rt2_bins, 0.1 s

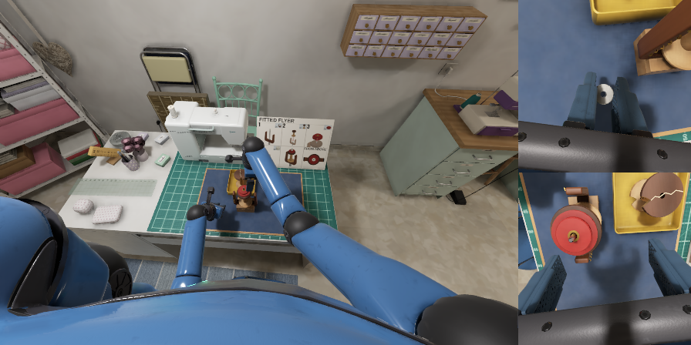R 556 112 240, 2 11 -99, 98 19 5, 94. L 464 243 104, 53 -12 -84, -22 -97 0, 21. Base. Camera 102 9 977, 56 7 -83, 13 -99 0

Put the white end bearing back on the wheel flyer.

0 132 126 129 135 128 114 0 131 122 146 128 128 124 255 128 128 128
